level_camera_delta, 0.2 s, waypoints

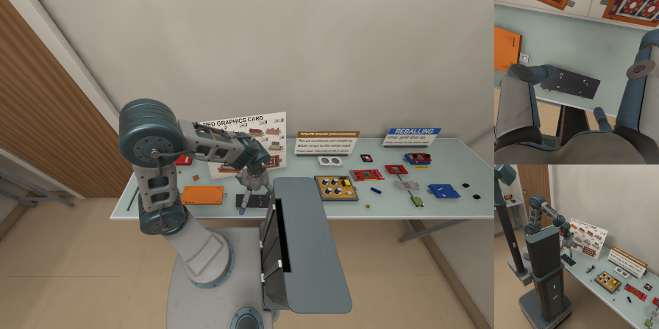R 33 639 370, 3 99 13, 90 4 -44, 105, tips 0 -61 157, 124 0 138, 0 64 158, -124 0 138. Base. Head -90 52. Camera 746, 0 79 62, 100 0 0

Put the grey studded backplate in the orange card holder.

R505522491486504509493t500503500i499500500m500495500r501500500 B500500500
